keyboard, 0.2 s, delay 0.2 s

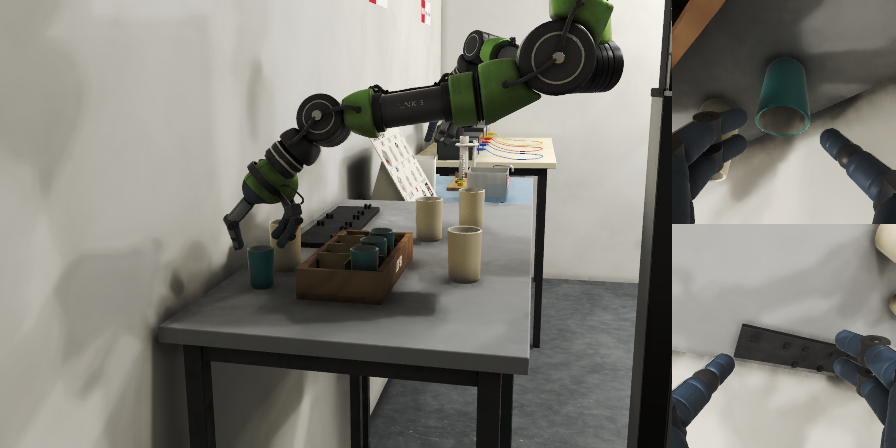R 240 162 1723, -40 91 -13, 22 -4 -98, 77, tips 0 -48 146, 12 47 147, -12 46 147. L -133 270 1143, -24 88 42, -87 0 -50, 56, tips 0 37 145, 12 -36 147, -12 -36 147. Base. Camera 355, 0 21 98, 100 2 0

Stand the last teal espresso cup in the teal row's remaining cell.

L> a1 f3 x14 thumb 0 -3 0 index 0 3 0 middle 0 3 0
